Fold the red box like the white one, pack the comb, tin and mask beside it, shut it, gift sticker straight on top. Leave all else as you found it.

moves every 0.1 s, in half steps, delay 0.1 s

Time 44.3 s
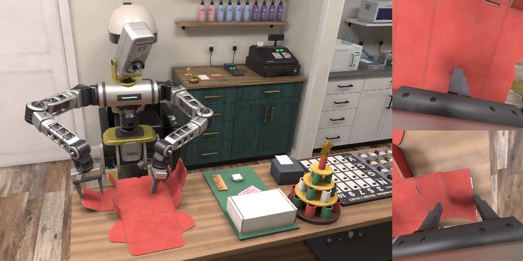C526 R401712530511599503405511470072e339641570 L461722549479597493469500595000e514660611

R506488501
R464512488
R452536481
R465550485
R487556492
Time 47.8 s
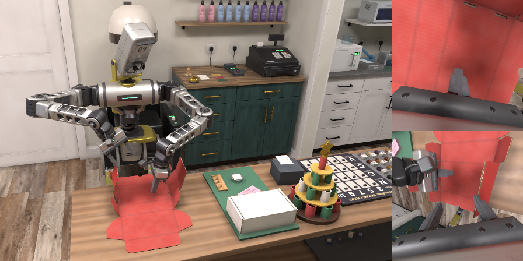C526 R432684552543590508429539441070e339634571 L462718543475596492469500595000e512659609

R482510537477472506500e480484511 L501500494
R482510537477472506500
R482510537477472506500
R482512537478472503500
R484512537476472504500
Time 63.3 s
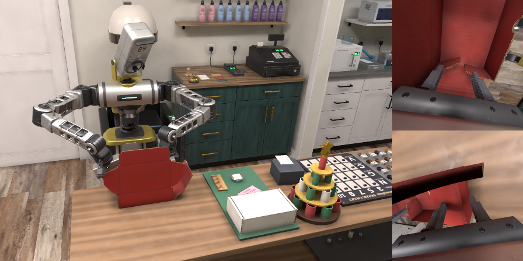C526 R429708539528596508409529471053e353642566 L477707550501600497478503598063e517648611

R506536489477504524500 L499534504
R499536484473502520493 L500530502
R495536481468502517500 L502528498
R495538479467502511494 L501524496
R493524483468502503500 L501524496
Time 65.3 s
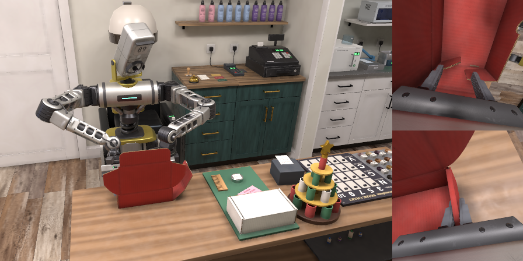C526 R426717534517581443404500471009e354638567 L477707549501600497479503598064e516648611

R504550497e515520496
R502560500e509534494
R502556500e505534495
hold
hold
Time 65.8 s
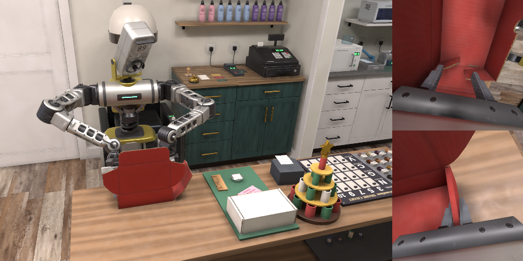C526 R426719534517580442404500471010e355639566 L477707550501600497479503598064e516648611

hold
hold
hold
R504534499 L504488499509494503500
R504522499 L504456499509486503500
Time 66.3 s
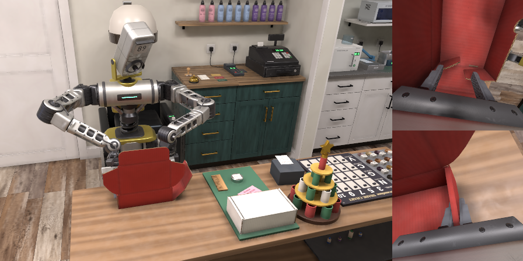C526 R426719534517580442404500471009e355639566 L477707550501600497479503598064e516648611

R504520499 L503444495504476501500
R504518499 L502452498502468502460
L504464501502464502460
L511466502502464502460e505480505
L517470505502464502485e510478511
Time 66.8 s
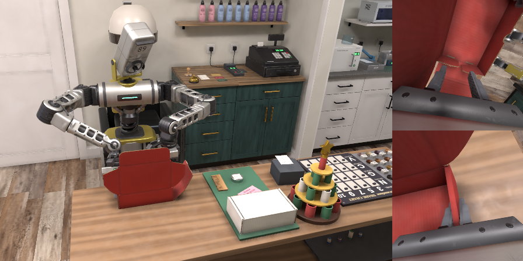C526 R426719534517581443404500471009e355639566 L478695550499600500457500590034e516643611

L522474509502464502500
L526480510502464502500
L530482511500464502500
L530488513500464502500
L532490513502464502500
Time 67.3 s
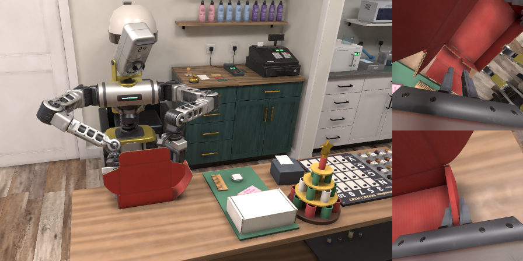C526 R426719534517581443404500471009e355639566 L484687554497600500427498568019e522639616

L532492513502464502500
L534494513500464502500
L534494513500464502500
L534494513502464502500e520492525
L534498513502464502500
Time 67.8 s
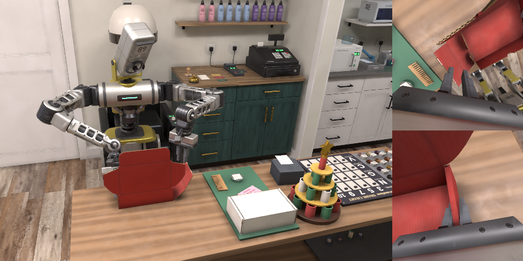C526 R426719534517581443404499471009e355639566 L492685557496600500409496542019e526639621

L534500513502464502500
L534502513502466502500
L534506511502466500500
L534512509500464500500
L533518507500464502500
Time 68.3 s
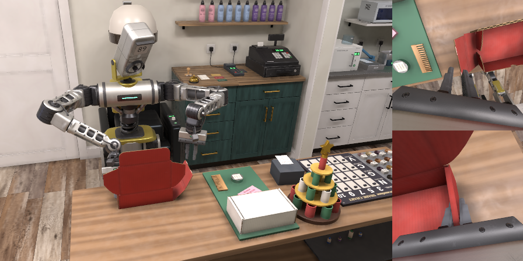C526 R426719534517581443404500471009e355639566 L502685562495600499400495507019e532639629

L529524506502464502500
L521532505502464502500
L512544502500468502500e507510509
L506550499500474502500
L502534498500486500500
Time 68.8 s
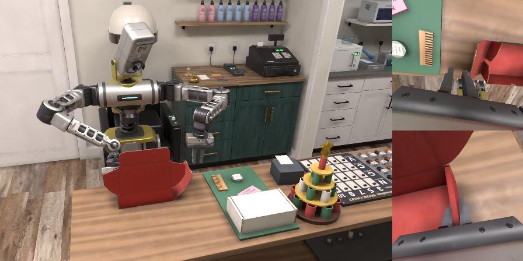C526 R426719534517581443404500471009e355639566 L508692563494600498403493477019e535641632

hold
L500502498500500500500
hold
L502504498
L503520495
L497534492500500502505
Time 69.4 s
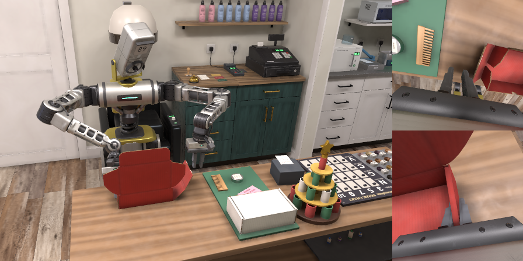C526 R426719534517581443404500471009e355639566 L508697563494600498405493471019e535643632

L463526484498500511500
L429508473495500519527
L419502472492500528500
L423508474491498532523
L423534474491500534500e495528493
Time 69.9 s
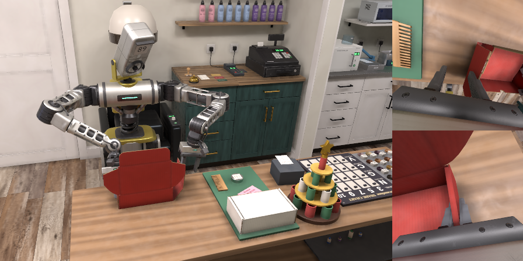C526 R426719534517581443404499471009e355639566 L495698558478597493407476471064e533648629

L431546474490500528496
L444530480
L451522483500500500488
L453518483504500487500
L461522486507500479495
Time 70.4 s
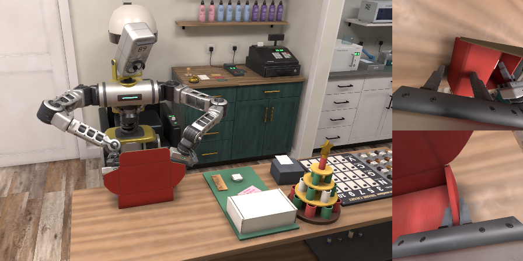C526 R426719534517581443404500471009e355639566 L479706554464592488412462472058e530652625

L476528488506500471500
L490534489503498467500
L500534490495498466500
L508534489489498467493
L516536487483496470500
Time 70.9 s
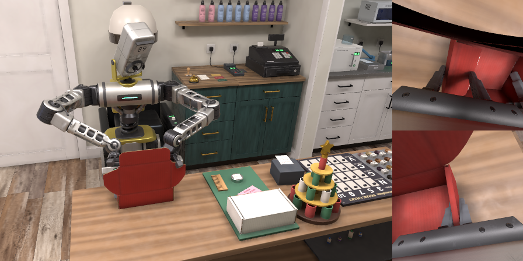C526 R426719534517581443404500471009e355639566 L474714551492599489405489471046e520650614

L518536487480498473494e493492493
L517524491475500480500
L512510496472500486488
L510496500468498489500
L510488500466500489490
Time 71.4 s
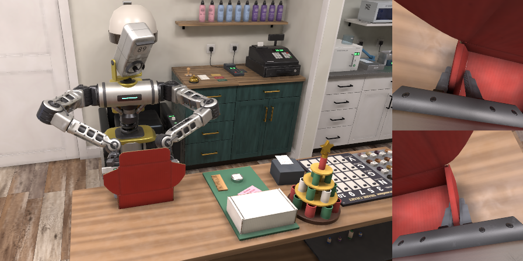C526 R427719534517581443404500470009e355639566 L477719549510595469404500470029e521649615

L512482500466500489490
L510482500468500489491
L506486499478500491500
hold
R496518501499502504500
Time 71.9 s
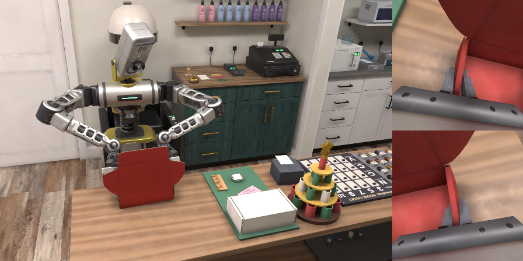C526 R427719534519581444405502470009e354639566 L479716550518581444405500470015e526649619

L502498498500500500492
hold
L496502499
L496510499
L496524499499502504497
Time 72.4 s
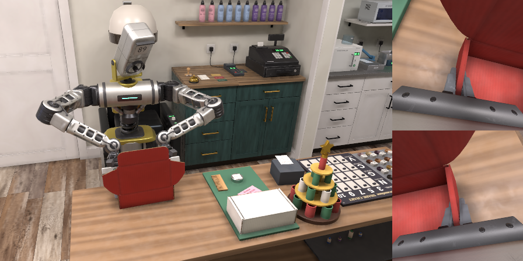C526 R427719534519581444405502470009e354639566 L480716550519581445405502469009e525649619

L496534499e500512500
R498518500 L496538501
L496548501
L496560501502500500504
L496560503
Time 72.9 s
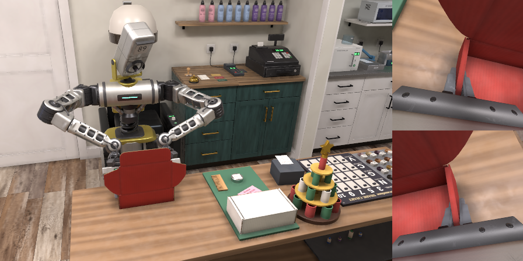C526 R427719534517581444404500471009e355639566 L480718549518580442404501470010e525651619

hold
hold
hold
hold
hold
R502510498 L498530500
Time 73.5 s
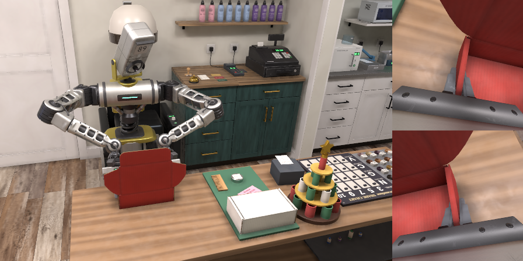C526 R427719534517581444404500471009e355639566 L480719549518580443405500470009e525651619

R503504495500500500521 L500512500504502501521
R503502495 L500508500
L502506498500500500500
hold
R499500496502500502500 L502502500502498500500
